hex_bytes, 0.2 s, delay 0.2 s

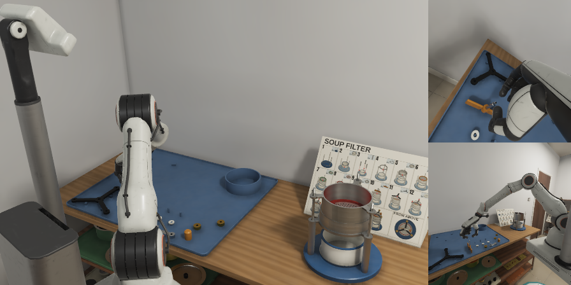R -354 925 1587, 0 100 -1, -78 1 62, 13, tips 24 42 154, 24 91 156, 9 62 106, -14 57 94, -30 56 85. Base. Camera 1036, -2 42 91, 100 4 0

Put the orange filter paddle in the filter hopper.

80180F841800800800E71800800800800800800800800800800800800800800800800800800
